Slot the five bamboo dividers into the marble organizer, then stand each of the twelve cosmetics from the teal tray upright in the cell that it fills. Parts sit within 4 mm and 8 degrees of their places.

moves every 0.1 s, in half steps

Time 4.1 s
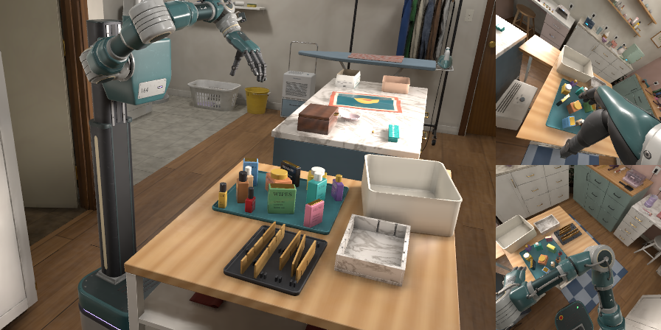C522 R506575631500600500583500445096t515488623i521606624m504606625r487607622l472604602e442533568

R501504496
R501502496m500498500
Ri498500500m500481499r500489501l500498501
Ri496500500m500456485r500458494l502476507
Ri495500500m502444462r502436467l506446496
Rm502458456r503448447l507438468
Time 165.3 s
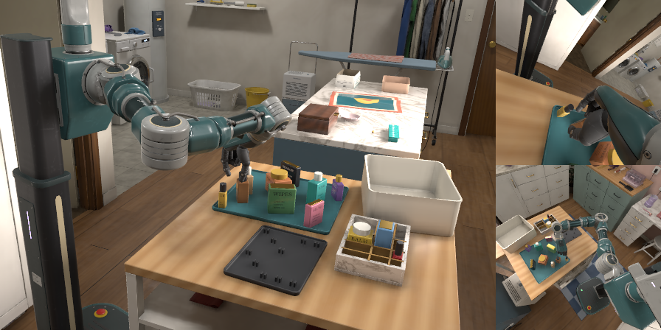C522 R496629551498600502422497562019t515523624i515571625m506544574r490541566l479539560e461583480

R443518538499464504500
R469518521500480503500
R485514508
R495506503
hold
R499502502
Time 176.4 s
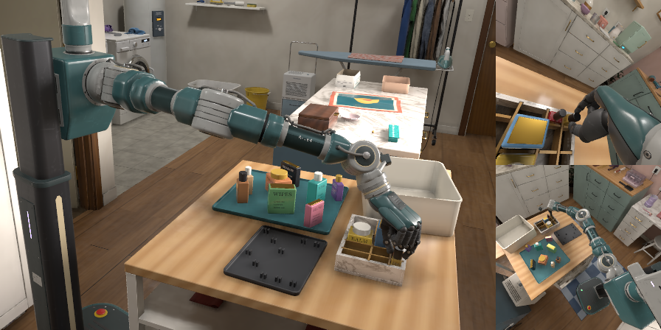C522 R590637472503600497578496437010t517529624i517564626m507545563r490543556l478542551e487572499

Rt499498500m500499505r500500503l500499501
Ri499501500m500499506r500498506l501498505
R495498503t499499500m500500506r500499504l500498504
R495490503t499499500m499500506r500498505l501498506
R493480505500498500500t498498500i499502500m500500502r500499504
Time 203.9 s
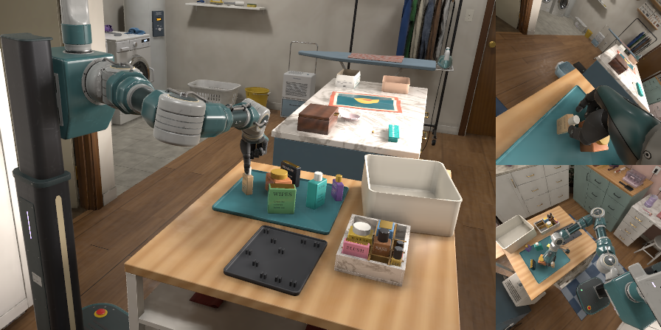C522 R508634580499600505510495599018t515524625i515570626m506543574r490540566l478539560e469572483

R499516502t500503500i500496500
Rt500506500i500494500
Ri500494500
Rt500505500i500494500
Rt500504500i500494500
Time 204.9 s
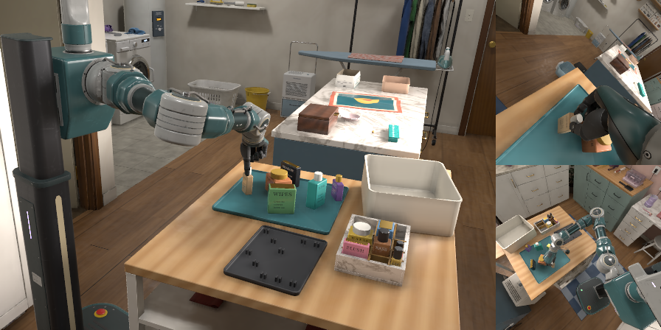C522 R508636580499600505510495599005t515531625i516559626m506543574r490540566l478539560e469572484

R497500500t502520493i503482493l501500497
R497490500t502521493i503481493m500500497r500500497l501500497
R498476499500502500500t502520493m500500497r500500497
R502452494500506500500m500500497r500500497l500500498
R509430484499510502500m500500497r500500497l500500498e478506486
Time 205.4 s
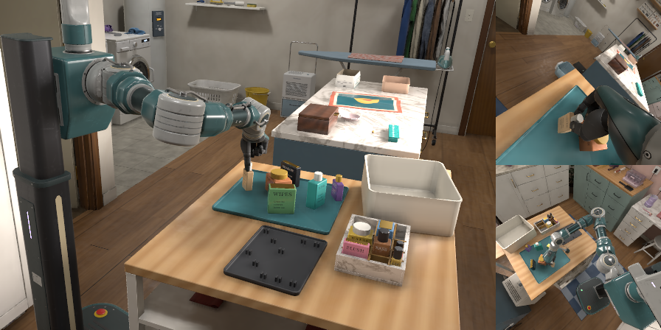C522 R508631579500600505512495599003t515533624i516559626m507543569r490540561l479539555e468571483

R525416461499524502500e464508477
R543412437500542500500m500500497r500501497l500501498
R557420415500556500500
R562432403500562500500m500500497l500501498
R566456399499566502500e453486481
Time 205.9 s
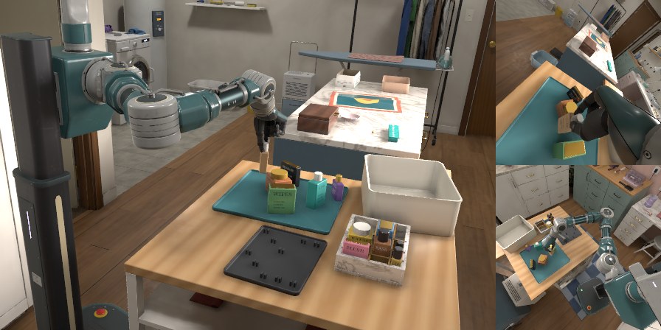C522 R520610562501600505548496588003t515533624i516559626m507544566r491541558l479540553e456571476

R569478398497566500500m500501498r499501499l500501498e465488486
R569494398497566500500e475488492
R569498401498566499500
R568504400498568499500m500501499r500502499l500501500
R569502401498568499500
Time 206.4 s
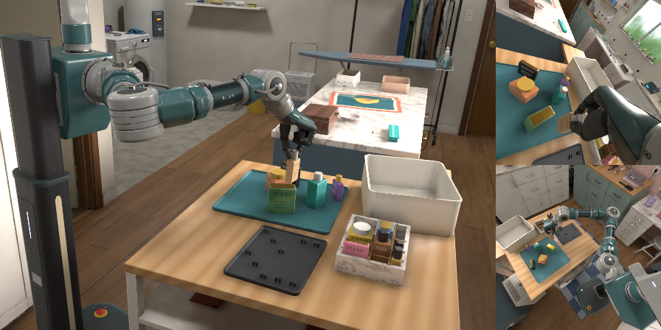C522 R539606535502600503589496545004t515533624i516559626m507545564r490542556l478541551e448566474

R570504400498566499500e512486505
R570504400498566499500e523486510
R569504401497568500500e534490513
R569502401497568500500
R571502402497566500500
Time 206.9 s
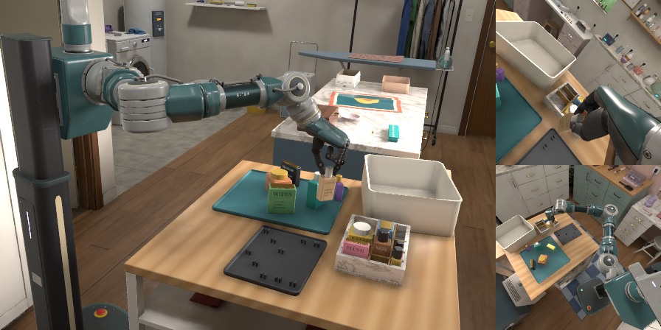C522 R557606508503600502599497486004t515533624i516559626m507545563r490543556l478542551e454563476

R571504402497566500500
R571504402497566500500
R569504404496566499500
R561508413496560499500
R553512427497550500500
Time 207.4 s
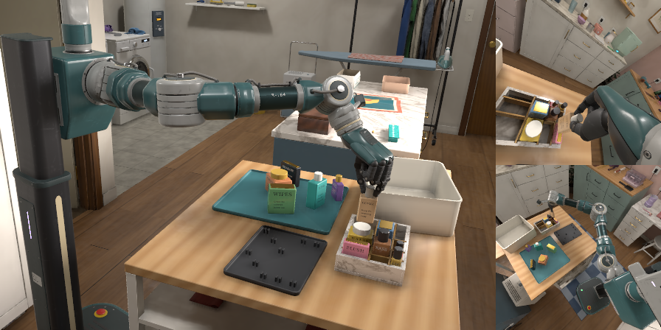C522 R575607483503600499575497434004t515533624i516559626m507545563r490543556l478542551e471563485

R535526451497534500500
R518538476498520499500
R504538493
R500526500
R497514503
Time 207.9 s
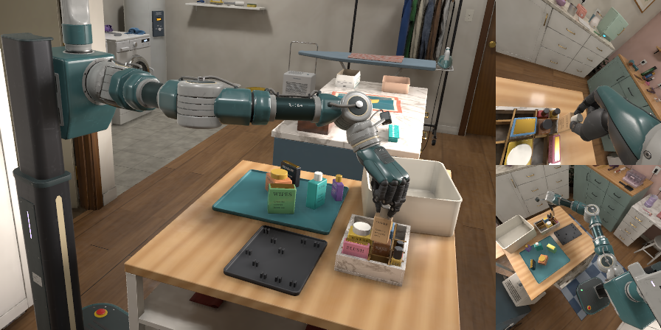C522 R580614475503600498562497422004t515533624i516559626m507545563r490543556l478542551e478565491

hold
hold
hold
R500502503497496500500
R503504505494492500500
R506506508494490500500
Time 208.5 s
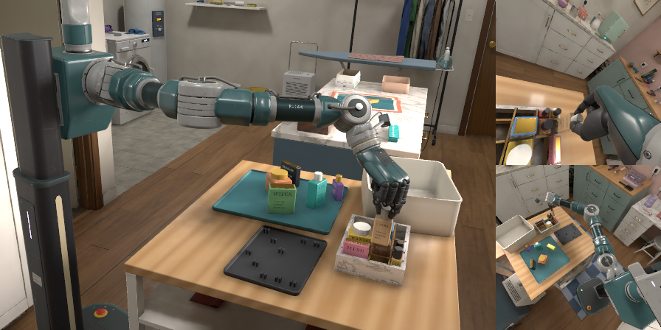C522 R581615475502600496564496424004t515533624i516559626m507545563r490543556l478542551e478565491

R506506508496492499500
R502512504
R499518502498498499500
R497530500500498500500
R497540500
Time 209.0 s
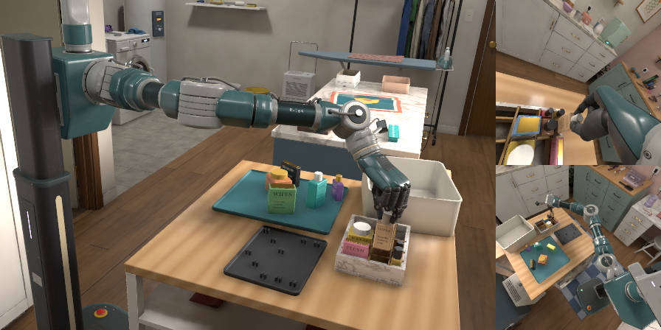C522 R582619476503600494568494427004t515533624i516559626m507545563r490543556l478542551e479565491

R497536500
R497524500
R496512502
R496504502
hold
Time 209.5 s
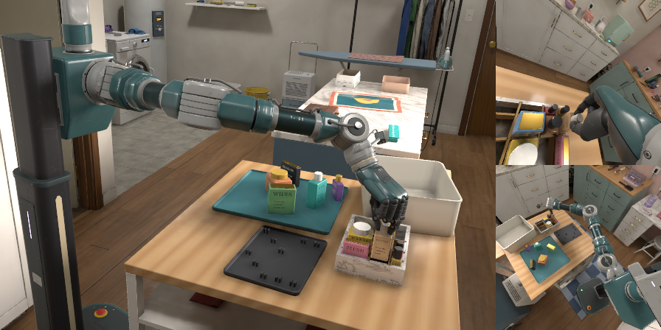C522 R582625476503600495568494427004t515533624i516559626m507545563r490543556l478542551e480566492

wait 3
R497502503
R497508503498500499500
R497512503
R497512503
R496512502
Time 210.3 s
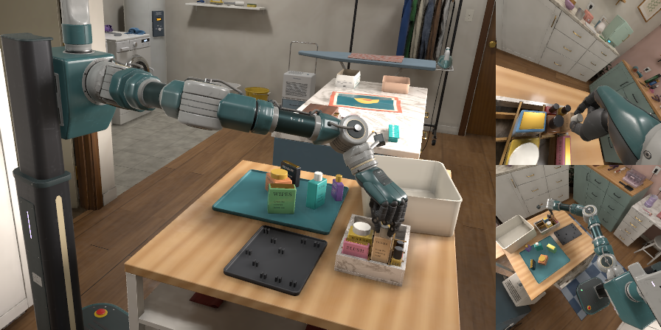C522 R582627476503600494568493427004t515533624i516559626m507545563r490543556l478542551e480566492

R497512500
R497512500
R499512502
R497512503
R497512503
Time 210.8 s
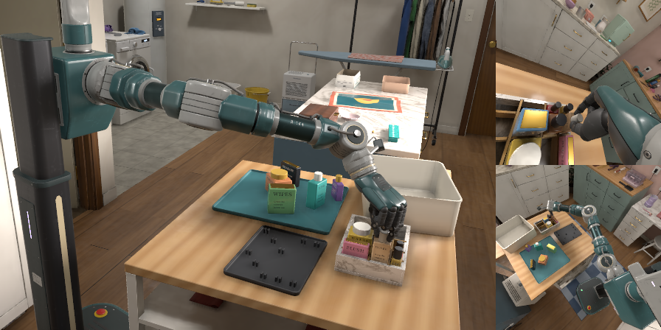C522 R582630476503600494568493427004t515533624i516559626m507545563r490543556l478542551e480566493

R496512502t503519493
R497512500
R497512500
R499512502
R497512500
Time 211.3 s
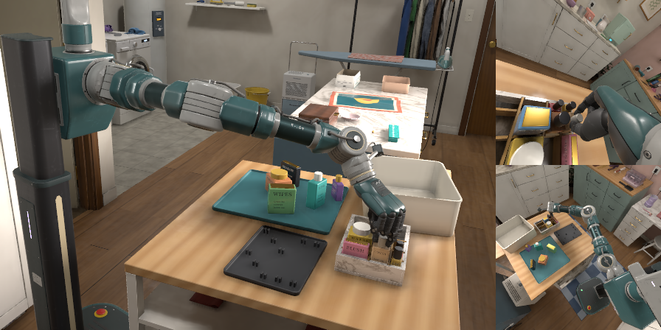C522 R582633476503600494568493427004t516533624i516559626m507545563r490543556l478542551e481567493

R496512502
R496512502
R497512503
R497508500
R497500500
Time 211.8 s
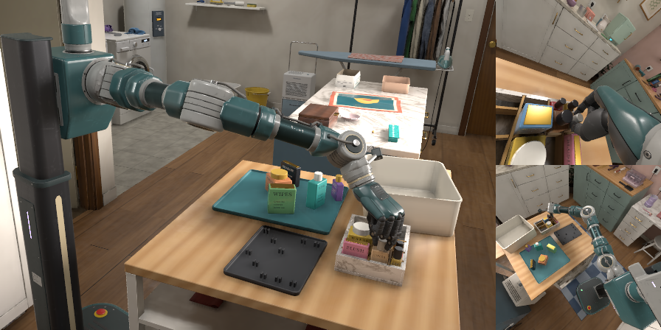C522 R582635477504600494568493427004t516533624i516559626m507545563r490543556l478542551e482567494

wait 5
Rt501511497i502488496
Rt500502500i500498500
Rt500499500i500501500
Rt500499500i500501500
Rt500498499i500502499
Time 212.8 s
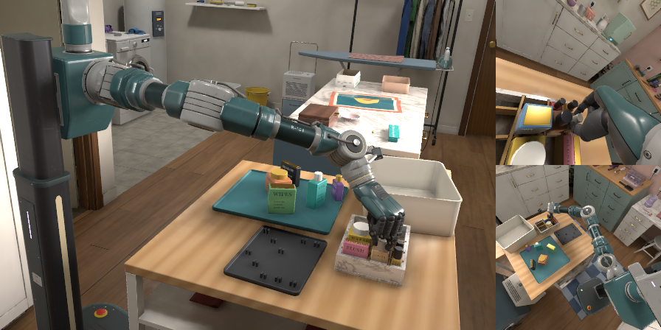C522 R582635476503600494568493427007t515531625i515561626m507545563r490543556l478542551e481567493

Rt500498500i499502500
Rt500494500i499508500m500499503r500498502l500499502
Ri500506499r500497504l500499503
Rt500495500i500504499m500499507r500498507l501498505
Rm500500505r500500505l500499503
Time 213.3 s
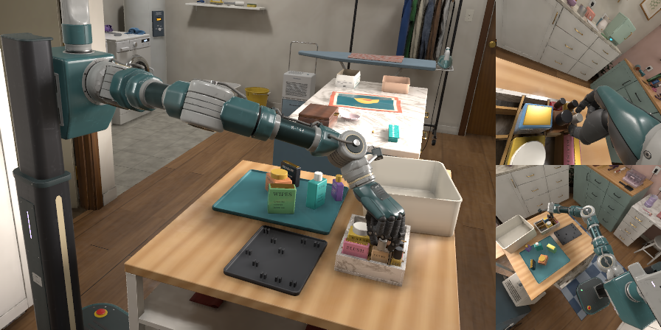C522 R582635476503600494568493427015t515525624i515567625m507544567r490540560l478541554e481567493

R499496502t500499500m499501504r500500503l501498504
R499486502i500499500m500500502r500500502
R497470503t500494500i500506500m500500502r500500502l501499503
R495450506t500496500m500500502r500500502
R490446521500494500500i500505500m500500502r500500502
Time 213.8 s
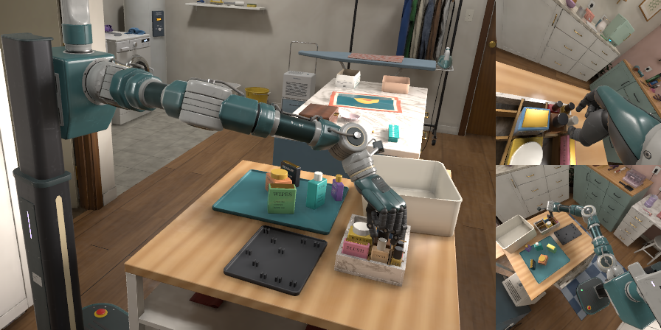C522 R582629477503600494568493427022t515521624i515572625m507544572r490541565l479539559e480566492

R484460547500486500500l500500501
R477480575500476500500m500500501
R472494603502468501500m500499501
R466500619502464501500
R464502625502462501500
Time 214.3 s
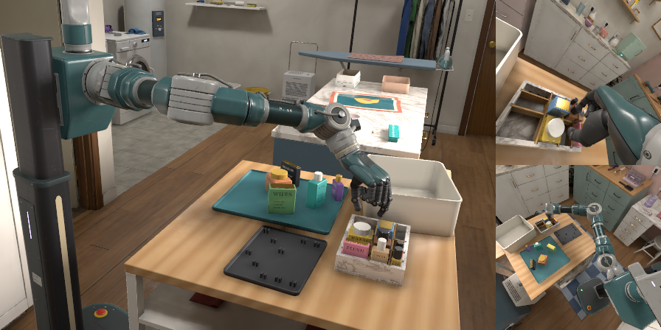C522 R577623497504600495582494444023t515520624i515573625m507544574r490541566l479539560e474562488

R466502626502462501500
R467502624502462501500e498504499
R466502626503462503500e506512502
R464502625503462503500
R465502623503462503500
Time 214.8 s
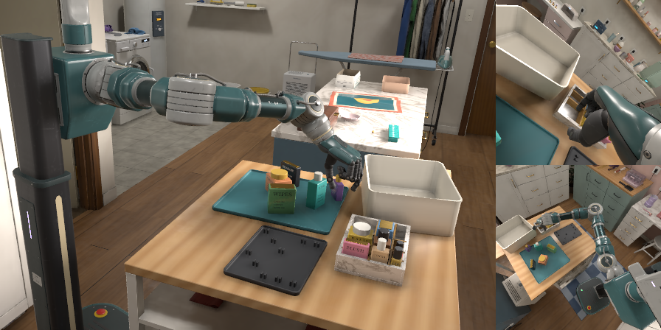C522 R568623530504600498597495474023t515520624i515573625m507543574r490541566l479539560e474563488

R465504623502462501500
R467502622502464501500
R470502609502466501500
R474504588502472501500
R483508557502482501500
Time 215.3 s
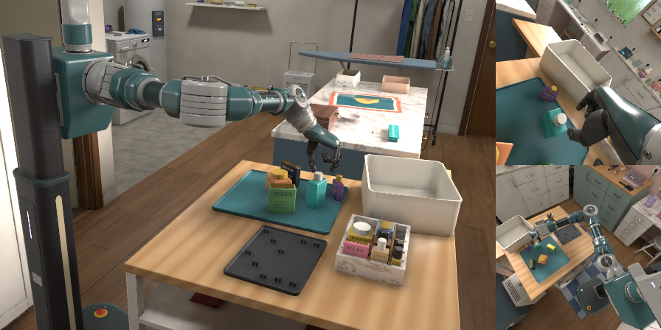C522 R560624557504600500600496503023t515520624i515573625m507543574r490541566l479539560e480565493

R489510528502492501500
R495508509
hold
hold
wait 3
R497500497
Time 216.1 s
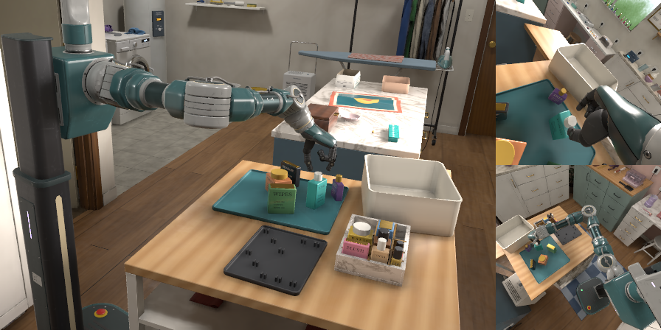C522 R559625562503600501600497508023t515520624i515573625m507543574r490541566l479539560e482566494

hold
hold
hold
R496506499501498498500
R494514498
R494524498
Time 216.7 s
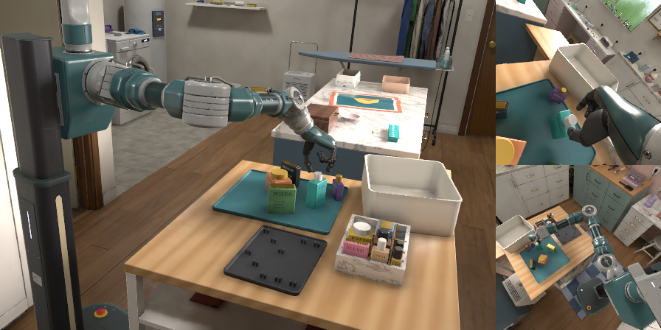C522 R559626562503600501600497509023t515520624i515573625m507543574r490541566l479539560e481566493

R496528499
R497524500
R498514499t500502500i500498500
Rt500505500i500496500
R497500500
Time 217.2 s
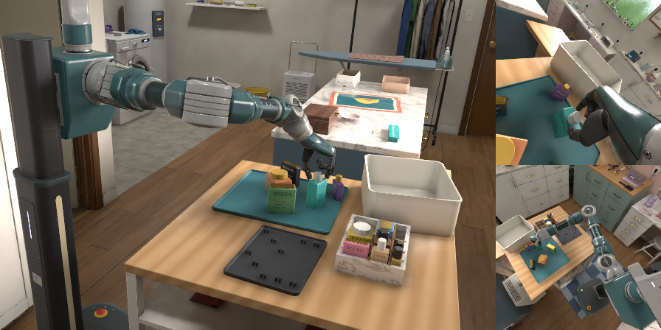C522 R558631562503600501600497509020t515522624i515572625m507543574r490541566l479539560e481566494

Rt500504500i500496500
Rt500504500i500496500
Ri500496500
Rt500503500i500496500
Rt500504500i500496500
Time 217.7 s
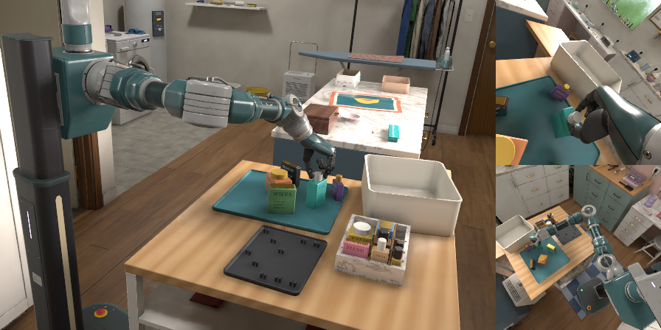C522 R558631562503600501600497509012t515527624i515567625m507543574r490541566l479539560e481566494

Ri500496500
Rt500499500i499500500
Rt501506498i501494498r500500499l500500499
Rt501513496i502487496m500500497r500500497l501500497
R497500500t502519494i503482494
R497490500t501517495m500500497r500500497l501501497
R497474500t501517495m500500497r500500497l501501497
R498450493500504500500m500500497
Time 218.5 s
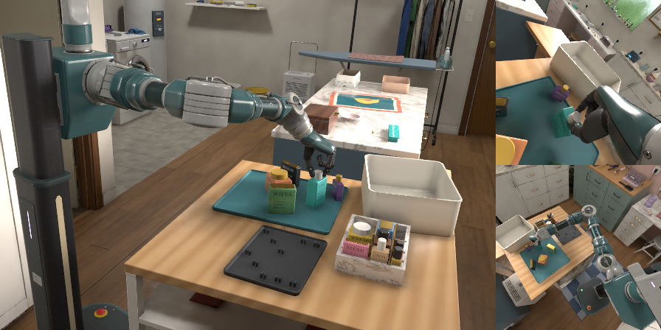C522 R558629562503600501600497509008t515530624i516563625m507543570r490541562l479540556e481565493

R500430479500510500500m500500497r500500497l500500498
R504422453500522500500m500500497r500500497l500500498e482498484
R510424424500536500500e479498482
R515444400500548500500m500500497r500501497l500501498e476498479
R517466385500556500500
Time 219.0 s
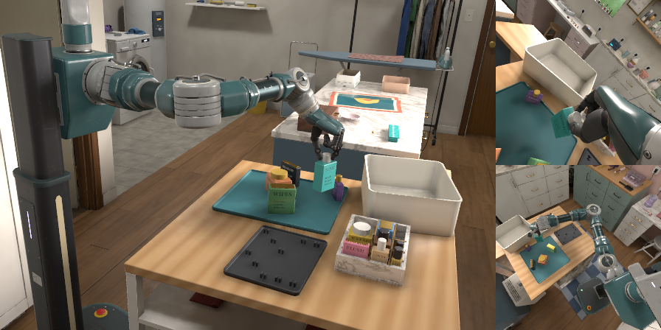C522 R561611547504600501599497485008t515530624i516563625m507543566r490541558l479540553e476564489

R518486381500560500500
R519496379498560499500m500501498r499501499l500501499
R519500379498560499500
R518500378500560500500
R518500378500560500500
